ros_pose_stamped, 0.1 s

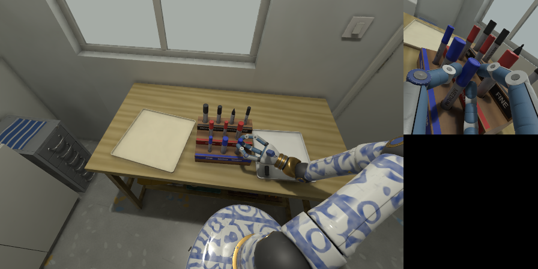R 472 54 133, 43 90 1, 90 -43 0, 23, tips 0 -22 147, 15 9 146, -15 10 145. Base. Camera 14 161 751, 61 8 -79, 13 -99 0
pose: {position: {x: 0.4717, y: 0.0541, z: 0.1326}, orientation: {x: -0.595, y: -0.378, z: -0.599, w: 0.380}}
gripper: {position: 0.0227}
thumb: {thumb_x: 0.0000, thumb_y: -0.0220, thumb_z: 0.1466}
index: {index_x: 0.0155, index_y: 0.0092, index_z: 0.1464}
middle: {middle_x: -0.0153, middle_y: 0.0095, middle_z: 0.1454}
base: {forward: 0.0000, left: 0.0000, turn_left: 0.000}

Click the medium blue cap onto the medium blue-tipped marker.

pose: {position: {x: 0.4718, y: 0.0540, z: 0.1273}, orientation: {x: -0.597, y: -0.378, z: -0.598, w: 0.380}}
gripper: {position: 0.0080}
thumb: {thumb_x: 0.0000, thumb_y: -0.0168, thumb_z: 0.1447}
index: {index_x: 0.0140, index_y: 0.0053, index_z: 0.1452}
middle: {middle_x: -0.0154, middle_y: 0.0066, middle_z: 0.1448}
base: {forward: 0.0000, left: -0.0002, turn_left: 0.000}
